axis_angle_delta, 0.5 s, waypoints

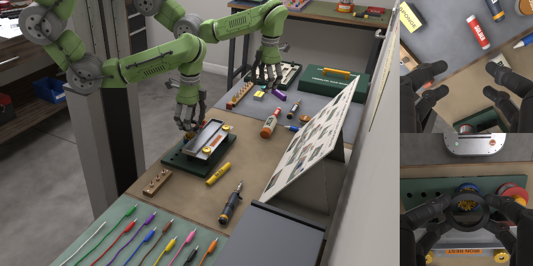R 301 -52 946, 0 -1 -100, -1 100 -1, 38, tips 20 -25 146, 18 29 146, -18 29 146, -18 -26 146. L 438 252 996, 0 0 -100, 84 -54 0, 47, tips 18 31 147, 18 -32 147, -18 -32 147, -18 32 146. Base. Camera 792 -871 1551, -40 73 -56, 87 49 1

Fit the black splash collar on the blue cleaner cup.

right position: -0.2 0.2 -1.5; rotation: 0.59 0.42 0.69 0.7; gripper: 2.3; thumb: -0.1 2.7 -1.2; index: 0.0 -4.0 -1.8; middle: 0.0 -3.9 -1.7; ring: 0.0 3.8 -1.8
left position: 0.0 0.0 0.0; gripper: 4.8; thumb: 0.0 0.0 0.0; index: 0.0 0.0 0.0; middle: 0.0 0.0 0.0; ring: 0.0 0.0 0.0
base: 0.0 0.0 0.0
